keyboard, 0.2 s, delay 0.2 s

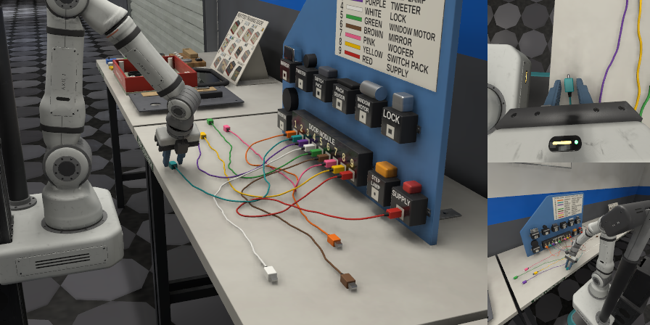R -203 581 1618, -22 86 47, 90 0 43, 30. Base. Camera 604, 0 34 94, 100 1 0

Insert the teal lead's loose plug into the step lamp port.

-
